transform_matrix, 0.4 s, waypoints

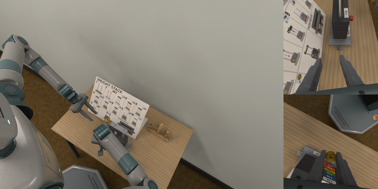R 357 43 887, 2 3 -100, -70 71 0, 27. L 392 289 863, 35 -50 -79, -82 -57 0, 48. Base. Camera 236 -337 2047, 38 42 -83, 82 -56 9
right matrix: -0.710 -0.704 0.024 0.357 -0.703 0.710 0.031 0.043 -0.039 0.005 -0.999 0.887; gripper: 0.027
left matrix: 0.453 -0.821 0.347 0.392 -0.648 -0.571 -0.504 0.289 0.612 0.003 -0.791 0.863; gripper: 0.048
base: 0.000 0.000 0.000

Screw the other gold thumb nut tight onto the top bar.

right matrix: -0.429 -0.903 0.034 0.424 -0.898 0.430 0.096 0.033 -0.101 0.010 -0.995 1.024; gripper: 0.017
left matrix: 0.453 -0.821 0.348 0.392 -0.648 -0.571 -0.503 0.290 0.612 0.003 -0.791 0.863
